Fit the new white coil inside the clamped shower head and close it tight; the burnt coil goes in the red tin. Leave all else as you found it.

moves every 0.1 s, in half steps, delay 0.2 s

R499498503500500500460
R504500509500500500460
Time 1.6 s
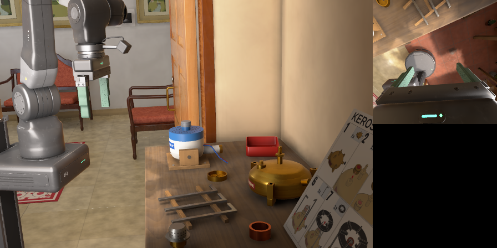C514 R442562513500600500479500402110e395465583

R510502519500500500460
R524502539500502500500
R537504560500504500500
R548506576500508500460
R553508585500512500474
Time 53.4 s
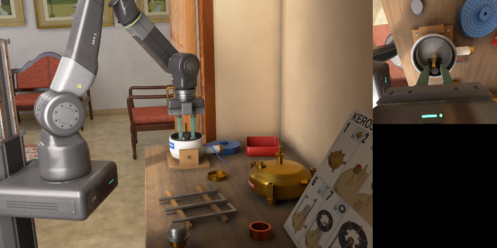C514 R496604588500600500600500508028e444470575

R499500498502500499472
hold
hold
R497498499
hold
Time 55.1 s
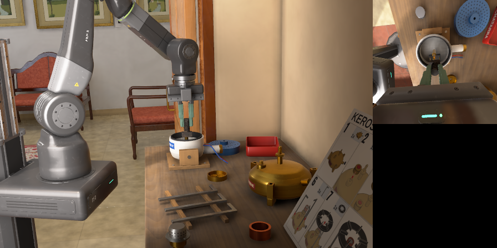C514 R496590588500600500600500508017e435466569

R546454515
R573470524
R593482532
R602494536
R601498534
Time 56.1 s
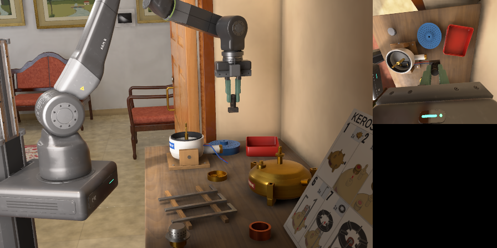C514 R537577603499600500600501508017e456476578

R559574521
R534578511
R514570503
R502550499
R497530499
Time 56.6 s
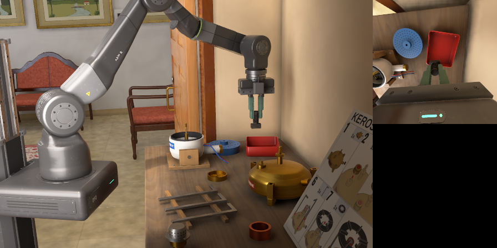C514 R554595609500600500600500508017e475491586

R497512499
hold
hold
hold
R497508499
R497518499
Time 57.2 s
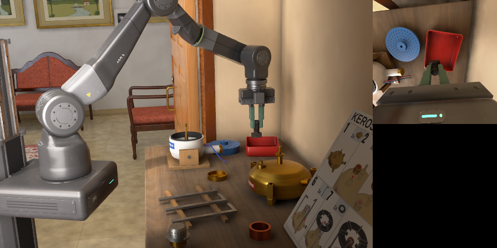C514 R554601609500600500600500508017e478494587

R497534499
R499544498
R498544497
R496534498
R497520499
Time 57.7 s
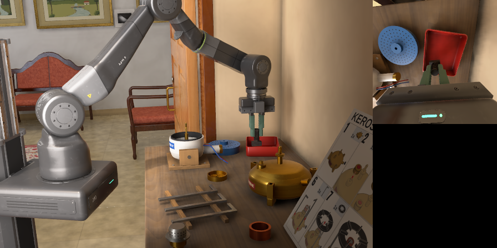C514 R555610609500600500600500508017e480498589

R497512499500500500517
R499506498
hold
hold
hold
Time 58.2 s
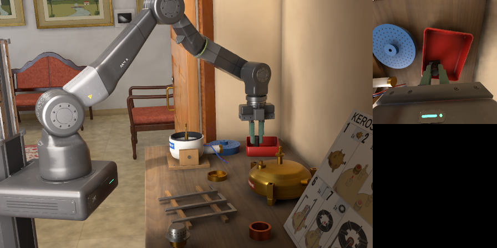C514 R554615609500600500600500508017e482500590

hold
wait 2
R496482498
R496464498
R498436497500504500500
R499412491500512500500
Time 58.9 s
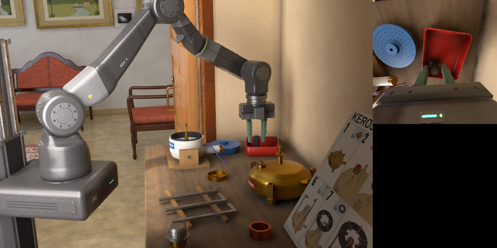C514 R554612609500600500600500508034e482500590

R499400477502526499500
R500404457502544499500
R500424431503562501500
R501448411504576499500
R503472402503584498500
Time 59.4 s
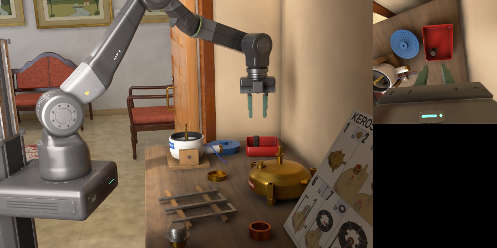C514 R555591603500600501599500488034e474490583

R503490402503590498500
R502500405503592498500
R503500410501592497500
R502500412501592497500
R504500416499592496500
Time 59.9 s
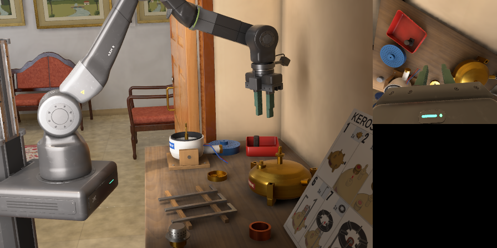C514 R556584575504600503552500415034e471483570

R505500413499594496500
R508500414499594496500
R508498411499592496500
R510498410498592497500
R511498404495592496500
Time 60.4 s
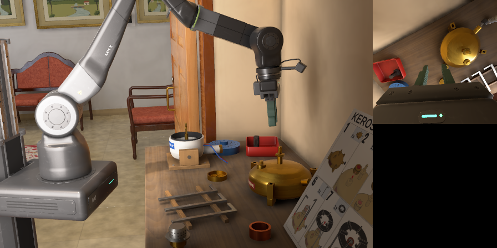C514 R558585551508600497466500406034e472482560

R515498399495592496500
R520498396496586498500
R523498394497576499500
R525496393497560499500
R526496394496542498500
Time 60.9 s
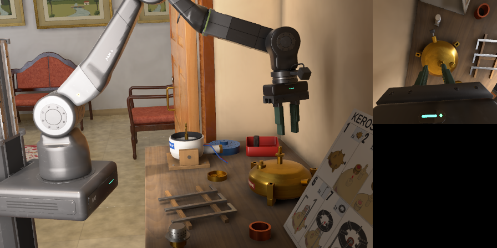C514 R563584524504599488407500464034e478486551

R527506396499524498500
R526522401499510498500
R523548418
R516566441
R509568466
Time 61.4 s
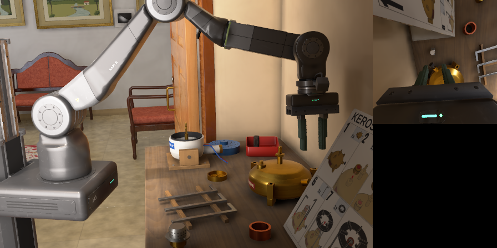C514 R571588495501599486400500492034e488498537

R503558486
R499540498
R498522501500500500500
R497508502
R498502501
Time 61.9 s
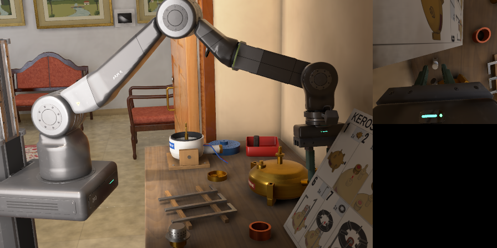C514 R573603488501599486400500492034e494508531

R498498501
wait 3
R497498502
R498498504
hold
hold
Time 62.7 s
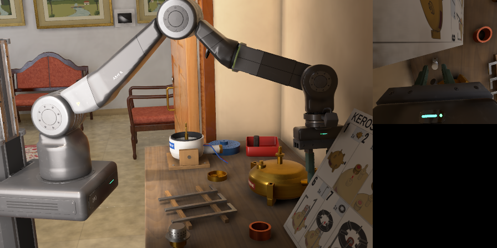C514 R573604489501599486400500492034e495508531

hold
R498512504
R498528508
R499540506
R499544503
R498536501
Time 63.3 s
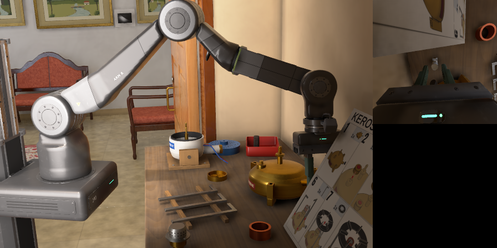C514 R573607490501599486400500492034e496509532

R498522501
hold
hold
R498498501500500500466
hold
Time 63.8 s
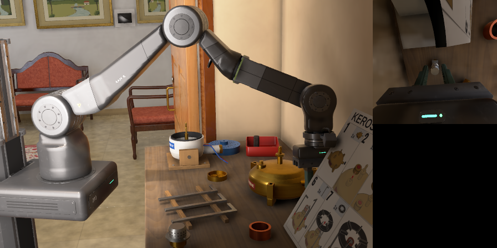C514 R573615490501599486400500492034e498513531

hold
hold
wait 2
R496486501
R487476499
R462474496
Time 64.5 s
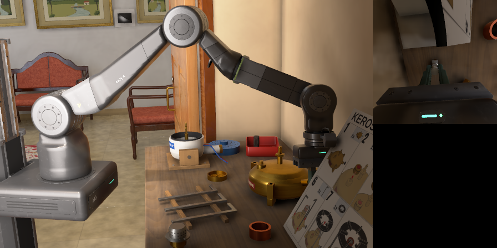C514 R573615490501599486400500492017e498513531

R436476494
R420484491
R414492492
R414500492
R418506492
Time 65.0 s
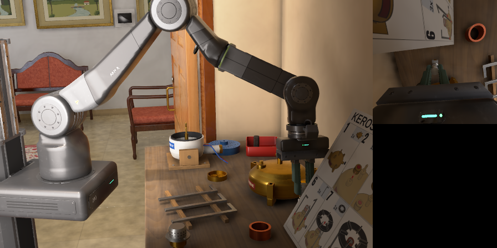C514 R561610489501599486400500492017e490502531

R433514493
R452518496
R474520498
R491516501500500500517
R498508501
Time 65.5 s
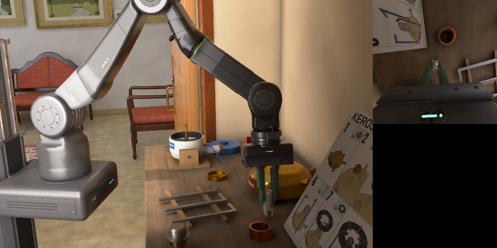C514 R541613486501599486400500492017e481493529

R498502501
hold
hold
hold
R498498501500498500500
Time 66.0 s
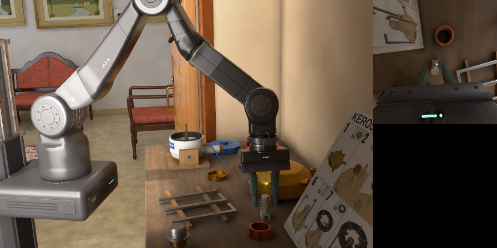C514 R540616486501599486400500492034e482494529

R500498500500484500500
R499498498503466501500
R499498498506450501500
R498498501506438501500
R499498503507428503500
R499498503506422506500
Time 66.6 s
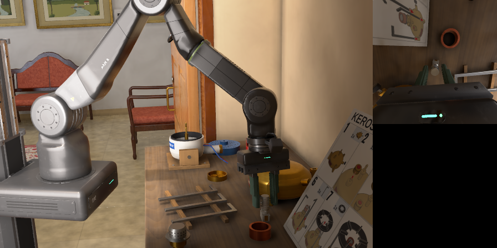C514 R540616486503599489405500469034e481494528

R498498501506418506500
R497498502504418507500
R497498502503424505500
R498498501503432505500
R498500501502444506500
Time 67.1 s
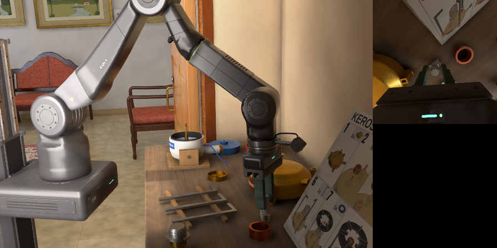C514 R540615486504600498451500413034e481494526

R498500501501458504466
R498498501499478503500
hold
hold
hold
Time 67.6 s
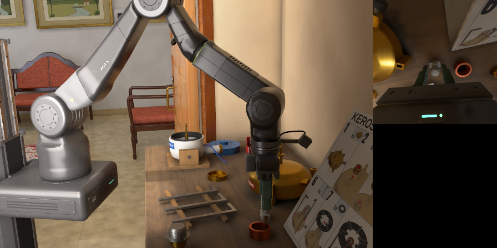C514 R540615486500600500495500400034e482495525

hold
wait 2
R498484501
R498464501
R498436504499498498500
R496412508500494500500
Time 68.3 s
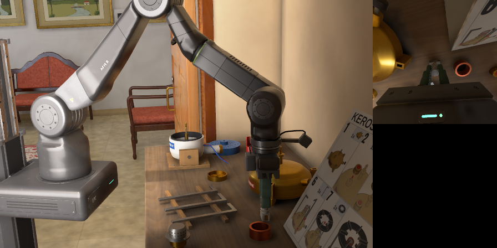C514 R540614486499600500495500400017e482495525

R493398514500486500500
R489396524500478500500
R481404541500470500500
R474416558500464500500
R465440578501460502500
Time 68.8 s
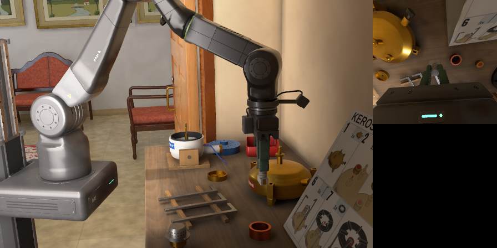C514 R539591489500600500506500400017e471484530

R459464591501456502500
R457482598500450500500
R456494601500446500500
R456498601501446502500
R455500599503444501500
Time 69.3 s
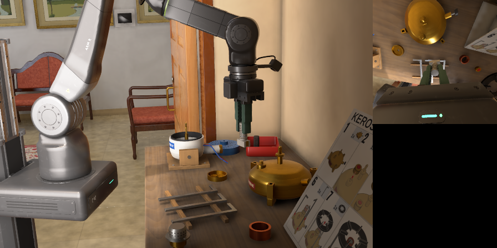C514 R530577511500600499545499411017e455472543

R455498599502444499500
R453498600500444500500
R453498600501446502500
R455498599503448501500
R456498601502452499500
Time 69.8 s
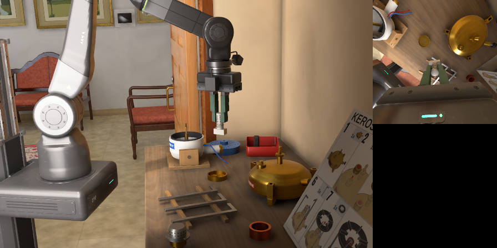C514 R518577539500600499585500447017e442466553

R456500601500456500500
R457500598501460502500
R457500598503466501500
R458504597502476499500
R460512588500484500500
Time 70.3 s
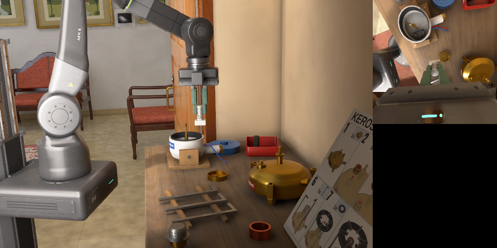C514 R505577567500600499599500489017e431464560

R470524567501490502500
R481538544503496501500
R492556520
R498572504
R502570499500500500500
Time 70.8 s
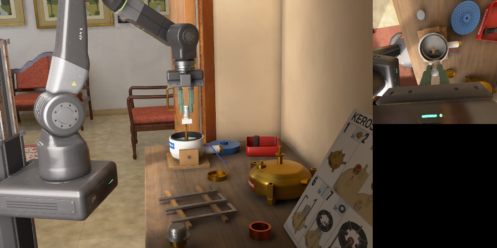C514 R496582588500600500600500505017e429464565

R500558500
R499538498
R498522497
R499508498
hold
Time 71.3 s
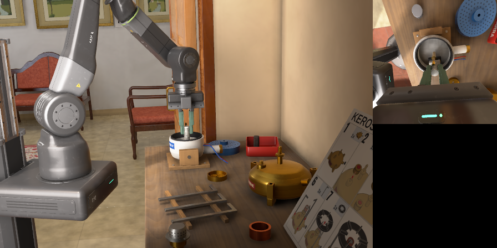C514 R496599589500600500600500505017e440468573

hold
hold
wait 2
R499500496
hold
hold
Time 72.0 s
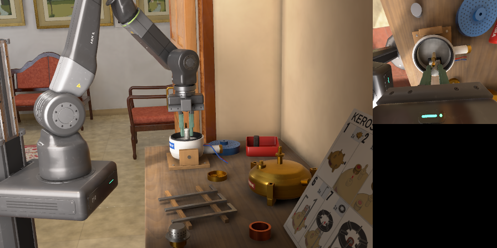C514 R496600589500600500600500505017e441468573

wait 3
R500502500
R500506500
R497508499
R497508499
R499508498
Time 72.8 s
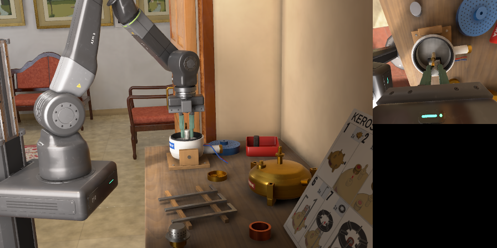C514 R496601588500600500600500505017e442469574

R499510498
R499512498
R499514498
R499514498
R497516499
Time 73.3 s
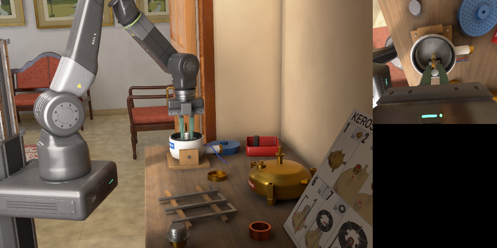C514 R496603588500600500600500505017e444470575

R497516499
R499516498
R500500500
hold
hold
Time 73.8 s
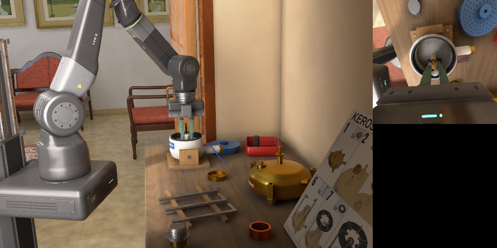C514 R496605588500600500600500505017e445470575

hold
hold
hold
R499500498500500500511
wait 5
R497496499
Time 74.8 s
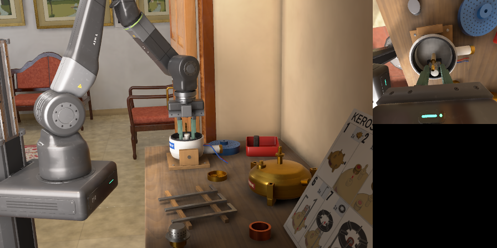C514 R496605588500600499600500505028e445470575

R497482499
R499466498
R499446498
R502432503502500499514
R514438515
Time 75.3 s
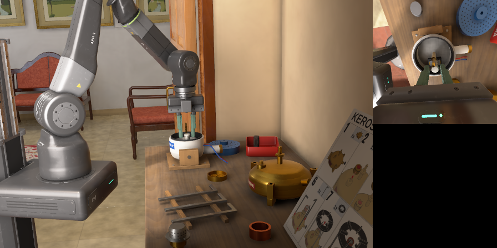C514 R496600588500600499600500505028e442469574

R529454529
R550470551
R568482568
R575494575500498500500
R574506576500496500500
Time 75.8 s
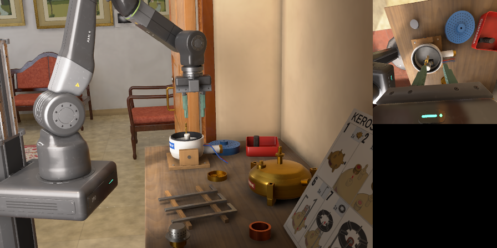C514 R505586597500600500600500505042e437467571

R569524572
R563544564500498500500
R548566547
R533578531502498499500
R515572516
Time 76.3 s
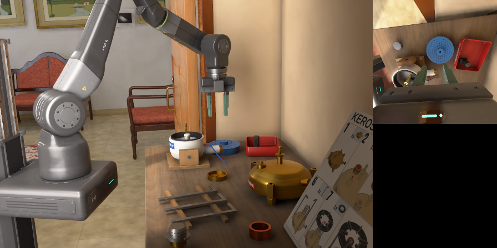C514 R524593617499600499600501507042e455478586

R503558505
R499536498
R498520497
hold
R497502499
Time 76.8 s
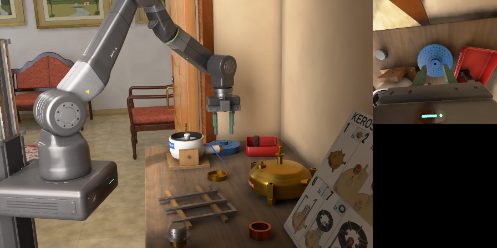C514 R528609620500600500600500508042e465487594

hold
hold
R499506498
R499518498
R499526498
R500528500
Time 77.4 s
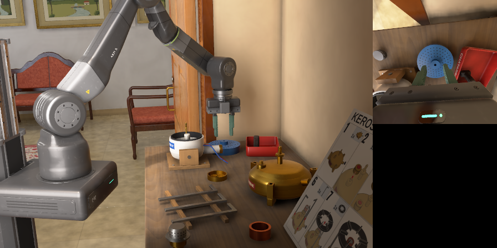C514 R528610620500600500600500508042e466488595

R499524498
R497514499
R497504499
hold
R499500498500500500460
